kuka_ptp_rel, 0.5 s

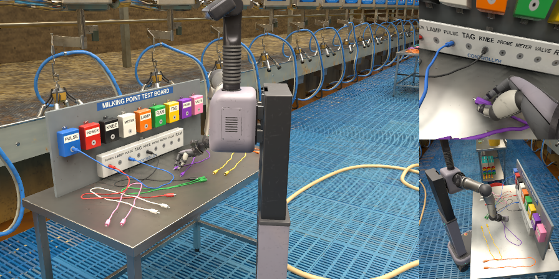R joints 144 73 -44 109 -66 44 42, 323 -405 813, 43 46 -78, 72 -69 0, 4, tips 13 26 105, 13 47 106, 5 37 60, -8 34 53. Torso joints 821. Base. Camera -14 1433 1530, 9 -95 -30, -100 -10 0

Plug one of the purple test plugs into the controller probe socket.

PTP_REL {A1 2.10, A2 -8.26, A3 -4.46, A4 5.22, A5 0.97, A6 3.33, A7 4.11}
GRIP(0.0)
SET_thumb({thumb_x -1.2, thumb_y -10.1, thumb_z 5.5})
SET_index({index_x -2.6, index_y 11.6, index_z 7.1})
SET_middle({middle_x 0.0, middle_y 0.1, middle_z -3.1})
SET_ring({ring_x 0.0, ring_y 0.4, ring_z -2.6})
